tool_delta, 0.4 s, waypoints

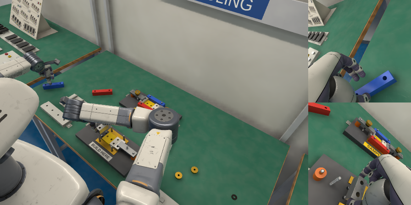R -203 746 594, 0 100 -1, 62 1 78, 29, tips 17 16 124, 14 75 125, 6 45 63, -10 43 56, -22 42 51. L -562 777 945, 0 100 0, 25 0 -97, 32, tips 15 -23 125, 24 -70 126, 6 -70 126, -10 -40 66, -21 -39 60. Base. Camera 832, 3 70 71, 100 -4 0

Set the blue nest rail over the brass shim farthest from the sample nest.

R499501521500501500484t501521496i504480496m500499500r500500500l500500500 L500500500500500500501t500500500i500500500r500500500l501500500 B500500500
